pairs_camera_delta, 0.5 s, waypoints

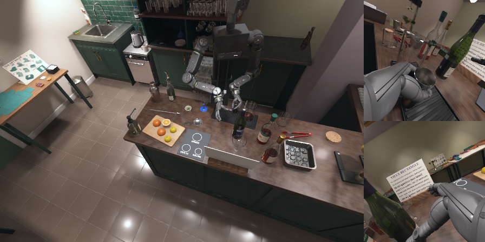R 320 -41 1225, 65 73 -20, -74 56 -37, 81, tips 13 -22 96, 18 101 97, 4 102 98, -10 103 95, -24 99 77. L 429 -108 1383, -52 85 -3, -79 -47 38, 5, tips 13 -28 104, 20 -48 105, 4 -43 103, -9 -36 47, -18 -36 43. Base. Camera 1141, -10 -61 -79

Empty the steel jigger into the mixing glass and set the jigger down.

R: position x=+0 y=+0 z=+0 thumb thumb_x=+1 thumb_y=-1 thumb_z=+0 index index_x=+0 index_y=+1 index_z=+0 middle middle_x=+0 middle_y=+0 middle_z=-1 ring ring_x=+0 ring_y=+0 ring_z=+0 little little_x=+0 little_y=+0 little_z=+0 | L: position x=+0 y=+0 z=+0 grip=+14 thumb thumb_x=+0 thumb_y=+9 thumb_z=+0 index index_x=+0 index_y=-9 index_z=-1 middle middle_x=+0 middle_y=-12 middle_z=+1 ring ring_x=+0 ring_y=+0 ring_z=+0 little little_x=+0 little_y=+0 little_z=+1 | base forward=+0 left=+0 turn_left=+0.0
